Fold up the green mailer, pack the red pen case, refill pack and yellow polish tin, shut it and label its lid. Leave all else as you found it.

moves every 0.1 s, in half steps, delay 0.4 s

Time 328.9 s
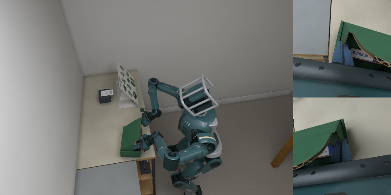C544 R466835519423564501503502600002e504793594 L466837466424564501499498600002e526767401

hold
hold
hold
L502498500
L512490498e508488498
L524480497500502500500e518482491
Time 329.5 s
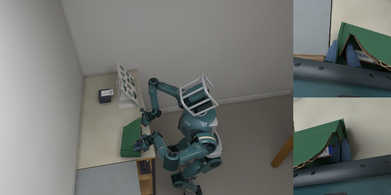C544 R466835520424564501503502600002e504793594 L466837465424564500498498600024e526767400

L530474497e522482489
L530476489500502496515e527484481
L518478449495504478500e556482454
L502476410492504460525e579484435
L471458419496504456500
L440442458498502462521
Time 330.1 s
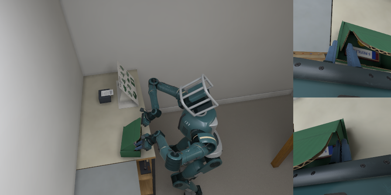C544 R466835520424565501503502600002e504793594 L471833465424565501499498600024e528765399

L418454507499502470500
L412482542499502474520
L409514568499500480500
L409534582499500482520
L416554588499500486500
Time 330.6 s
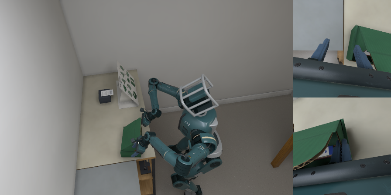C544 R466835520424565501503502600002e504793594 L464822450446584501502500600066e540760391

L424566589500500488519
L438580589500500492500
L455590580500500494500
L480582549e472546557
L503564518e489522518
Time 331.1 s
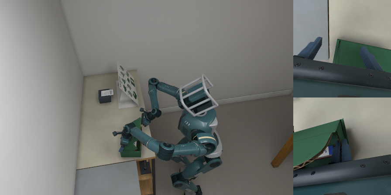C544 R466835520424565501503502600002e504793594 L443827466461592501502500600096e518765415

L520538499
R500500500500500502522 L526522499500500500500
L518508499
hold
hold
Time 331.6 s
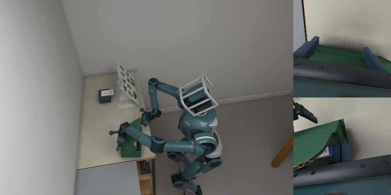C544 R466835520424565501503502600002e504793594 L434847482466594501502500600110e508778433

hold
hold
R502496500
R520480497
R542458496500502500490
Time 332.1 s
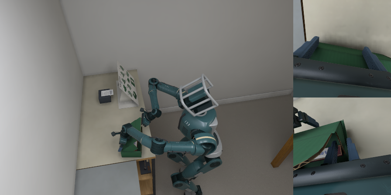C544 R466835520423564501503502600024e504793594 L438849482466594501502500600110e508777431

R560440500e502460492
R568430505500502498483e506450494
R566422495502500496500e507430486
R555418476502498496494e515402467
R532426449502498496500e516390445
R505440428504498496500e505416426
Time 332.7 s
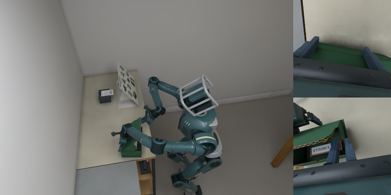C544 R475826520423564502504503600011e504788593 L438849482466594501502500600110e508777431

R484452411504498494500e492452414
R476462411e489474416
R482478441 L500500500
hold
hold
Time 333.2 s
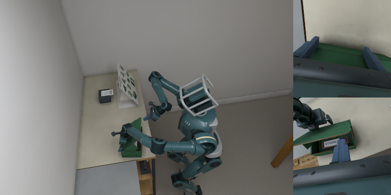C544 R484808508426567502503500600000e507766582 L438849482466594501502500600110e508777431

R500500502
hold
hold
hold
R500500502
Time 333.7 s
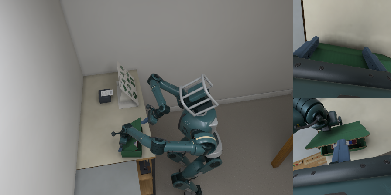C544 R481804498427568502502500600000e505763570 L438850482466594501502500600110e508777431

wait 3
R492516500500498498500
R486532501
R482536503500498500500
R486526501
R496524500500500498500
R504532502502500494500
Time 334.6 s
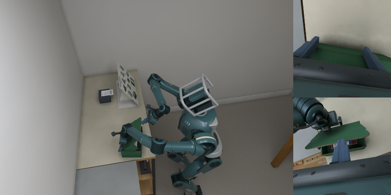C544 R481804498427568501502500600000e505764571 L438849482466594501502500600110e508777431

R506540502502500492500
R506542502500500490500
R506550502500502488500
R506558502501502484500
R504560500501500484500
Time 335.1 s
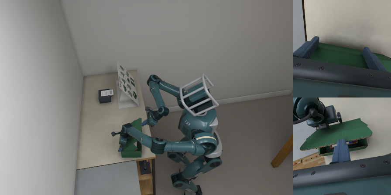C544 R480810498427569500501500600000e504767571 L437849482465594500501500600110e508777431

R500560500499500484500
R494558500500500488500
R488556500500500492500e492526502 L502508502
R482552501 L498520502
R478550501 L492536502500500498500
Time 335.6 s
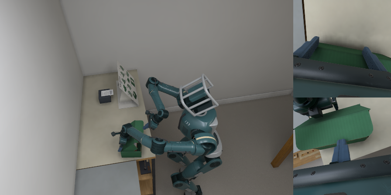C544 R483822498435576501501500600000e501773571 L437849482465594501501500600110e508777431

R468546501 L490548500
R464540501 L490552500496500498500
R474524501 L492548500
L494542500
L496536500
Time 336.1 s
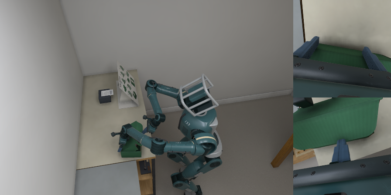C544 R481835498440580500501500600000e499780571 L436851482465594502501499600110e508779431

R500498498 L496536500
R506500500 L496538498
R514498499 L496538498
R510498500 L498532498
hold
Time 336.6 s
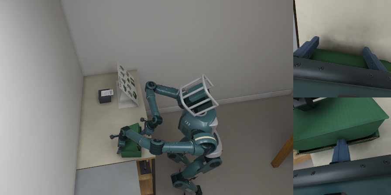C544 R476841499440580500501500600000e498783571 L433858482466594501500499600110e506784434

hold
hold
R512466502501498478500
R518436503502498458500
R490432502500496444500
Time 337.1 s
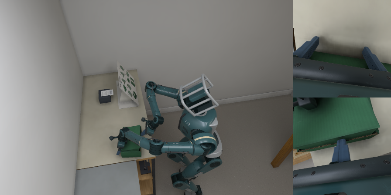C544 R478841499440580500501500600000e498783571 L432862482467594501500499600110e505787436

R458460500500496444500
R452510500500498456500
R468554499501500472500 L500510498498502502500
R484568499500500488500 L498470490498500502500
R496558500 L495426482498496504485
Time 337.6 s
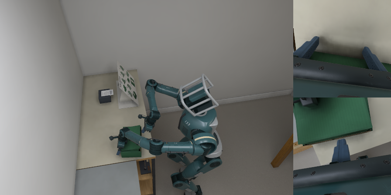C544 R481832499456590501500499600000e499780574 L433862482467594501500499600110e505787436

R502548500 L499410476
R502544500 L507430470500500502475
R500532500 L511448466
R500504502500500500510 L514452461500500500479
R502458512500500498500 L518452461
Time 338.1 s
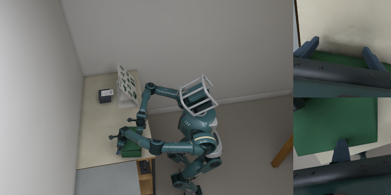C544 R472840499483599499498500600000e497788573 L432855481467594500499500600106e506783434

R507418526500500498517 L520456459502500500485
R516408551500500498500e522450545 L526458457512498500500e532472439
R527422575502500496511 L534462455528496499492
R532434589 L544466448550492498500
R532442587500500496500 L554470446566490499493
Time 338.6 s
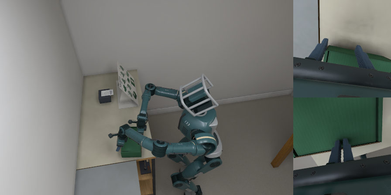C544 R473843500483599499498500600010e497789574 L435840472466594500498500600067e511774424

R520464557 L560474444574490499500
L562476445576490497493
L562478443576490497500
L562478443576490497494
L564478445576490499500
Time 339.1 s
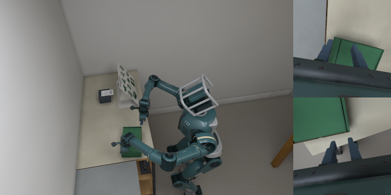C544 R478824516485599500498500600030e505780590 L444831461466591522494474596046e524773399

L558478448572490499500
L537486464546494500500
L511494486
hold
hold
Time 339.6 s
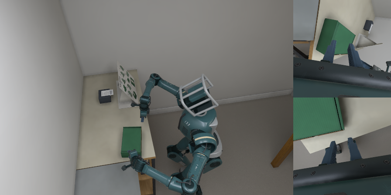C544 R480821521486599499498500600030e506780593 L460824447462559571485420558031e551794372

hold
hold
hold
B501497498
B502492496
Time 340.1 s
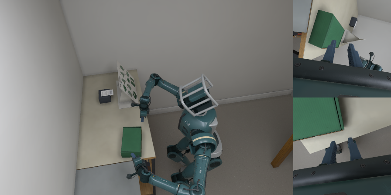C544 R480821521486599499498500600030e506780593 L466822441458537583484407534031e559799369

L500500502 B504488493
B505484492
B506481490
B506477488
B507473486
B508470485
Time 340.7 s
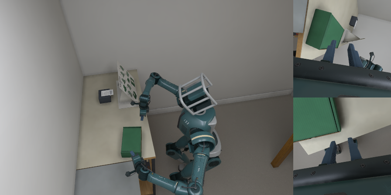C544 R479821526486599500500500600030e506780596 L464822446460538583484407534031e557799372

B509468484
B510466483
B510464481
B510462480
B510460480
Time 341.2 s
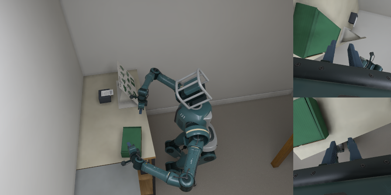C544 R476821544486599500504500600030e506780612 L457822465464538585486407535031e547799385

B511460480
B511460479
B511460479
B511460479
B511460480
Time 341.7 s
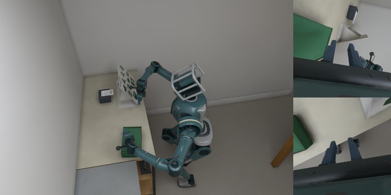C544 R472821571486599501511500599030e508780636 L448822493470538588488407536031e533799407

B511462481
B510464482
B509466482
B508469483
B508471485
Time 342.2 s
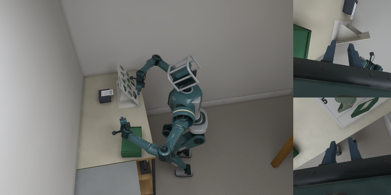C544 R471821597486599502518500598030e511780662 L442822521476538589491407537031e519799432

B507474487
B506478489
B505482491
B505485492
B504489494
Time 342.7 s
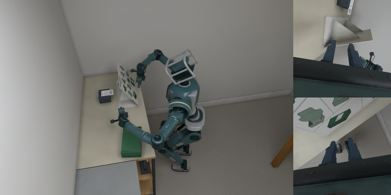C544 R471821621487599503524500597030e515780684 L437822548481538591493407537031e509799454

B502493496
hold
hold
hold
hold
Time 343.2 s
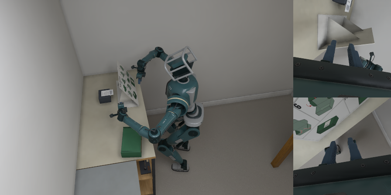C544 R472821634487599503527500596030e518780695 L435822562484538591494407537031e504799465

hold
L471506533504498501500
L442514569509496501500
L427520589511496500500
L429518588511494502500
L436518590513494502500
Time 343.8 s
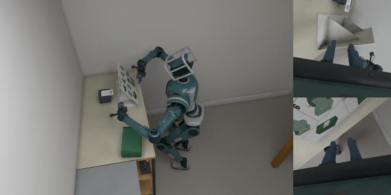C544 R472821635487599504527500596030e518780696 L436822562485538591494407537031e503799466

L442522594513496502500
L452526599511498502500
L462528602512498504500
L467530605512498504500
L470528597511498502500
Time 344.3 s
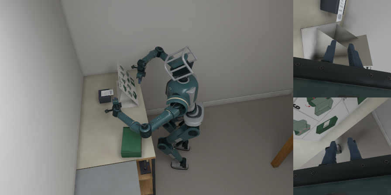C544 R472821635487599504527500596030e518780696 L420826583481529594494404528031e486804482

L482518564
L493506524504498501500
hold
hold
hold
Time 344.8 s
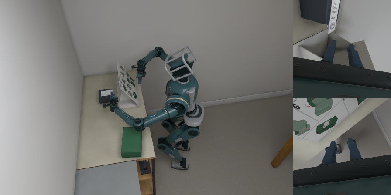C544 R472821635487599504527500596030e518780696 L410833609480519596496402519031e475815505

hold
hold
L497498499
hold
L500500500
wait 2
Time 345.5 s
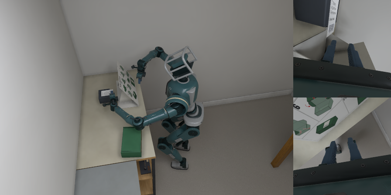C544 R472821635487599504527500596030e518780696 L409834612479517596496401517031e475817508

Le497484499
L500500500e494472500
Le494464500
L500500500e492464503
Le493464505
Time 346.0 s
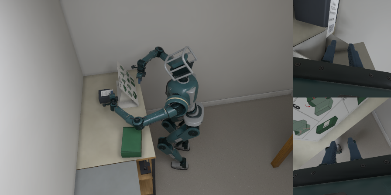C544 R472821635487599504527500596030e518780696 L409834612479517596496401517031e474817508

Le494464506
Le496464506
L501500502e493466511
Le495464510
Re500498500 L503498501500502500500e496464514
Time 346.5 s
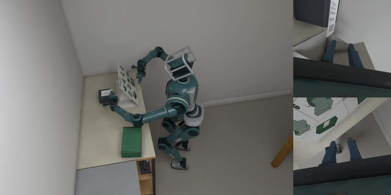C544 R472821635487599504527500596030e518780696 L408834612479517596496401517031e473808508

Le496470514
hold
hold
hold
hold
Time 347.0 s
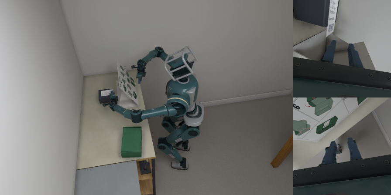C544 R472821635487599504527500596030e518780696 L409834612480517596497401517031e472799510

hold
L498532505511498502500
L496562512523498505500
L495574521525498504500
L493552528520498503500
L492528539511500502500
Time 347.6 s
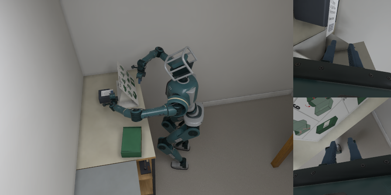C544 R472821635487599504527500596030e518780696 L409834612480516596497401516031e472797511

L491512546
L490502550
L492502545e497502552
L495502527e499498534
L497500510
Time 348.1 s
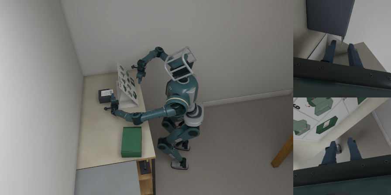C544 R472821635487599504527500596030e518780696 L407847619479500598500400500031e472817519

hold
L500500500500500500470
hold
hold
hold
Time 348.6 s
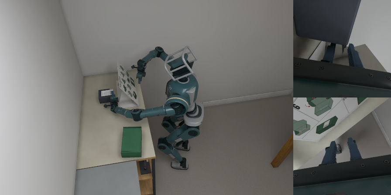C544 R472821635487599504527500596030e518780696 L405848627479500598500400500031e471818530

hold
hold
hold
hold
L513488502
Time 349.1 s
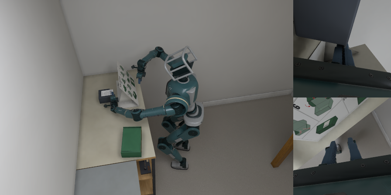C544 R472821635487599504527500596030e518780696 L405847627479500598500400500004e471818530

L526470502
L534454499
L521448493
L511448494
L506448487
L511452452496500499500
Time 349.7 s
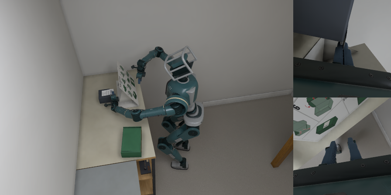C544 R472821635487599503528500596030e518780696 L408845627479500598500400500000e471816526

L515458416489500498500e513434417
L520460393484500497500
L524462394484500497500
L531468396486500496500
L538470396486502496500
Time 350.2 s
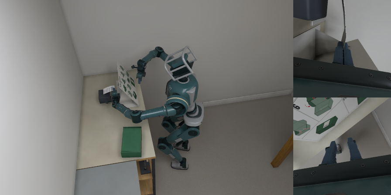C544 R472821635487599503528500596030e518780696 L412832623478502598500400502000e471807515

L547472399486502496500
L555474402489502498500
L560478405489502498500
L557480410489500498500e576482427
L537486443e551496452
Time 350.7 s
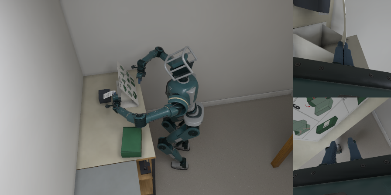C544 R472821635487599503527500596030e518780696 L419822595478515596497401514000e481790491

Le519502483
L501502497497502499500
hold
L500500500
hold
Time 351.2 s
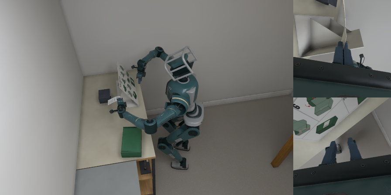C544 R472821635487599503527500596030e518780696 L431816574478523595495403523000e498783473

B499503503
B498507507
B497513513
B496518518
B495523523
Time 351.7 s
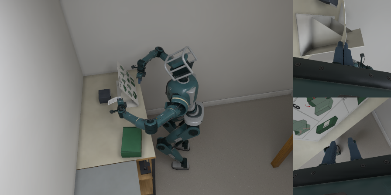C544 R472821635487599504527500596030e518780696 L432816573479524595495403524000e498783473

B493527527
B492531531
B491534534
B491536536
B491537538
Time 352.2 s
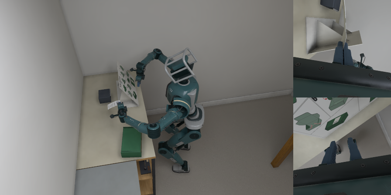C544 R470821623487599503523500597030e513780686 L433816559474524593494403524000e504783462

B490538539
B490538539
B490537537
B491535536
B492533534
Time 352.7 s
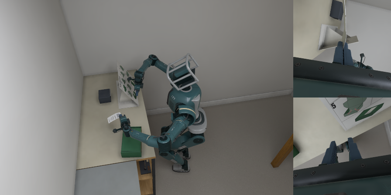C544 R467821592486599501510500599030e502780660 L438816524463524590491403523000e521783436

B493530531
B493527526
B494522522
B496517518
B497512513
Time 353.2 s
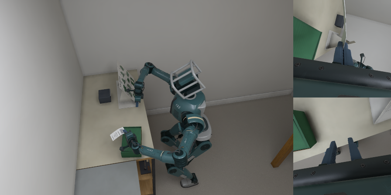C544 R468821558486599499497500600030e494780630 L449816487451524584488403521000e542783412

B499507507
hold
hold
hold
hold
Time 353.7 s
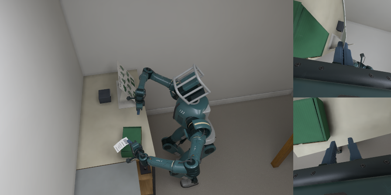C544 R471821539486599498489500599030e491780613 L457816467445524580486403520000e556783399

hold
hold
R473510473500504498500 L516518541500520496500e478512505
R445520447500506496500 L534538582502540492500
R429526432500508494500 L539550604503550490500
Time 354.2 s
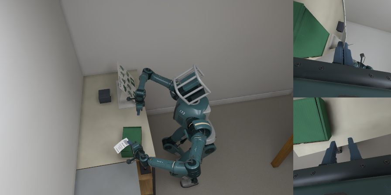C544 R471821538486599498489500599030e491780612 L458816466444524580486403520000e557783398

R431526432500508494500 L539548602502550492500
R431524432500510494500 L539548596502548492500
R435524437500508494500 L534552582502542492500
R458514460 L519554555502526496500
R485506483500502500500 L509552528e471520519
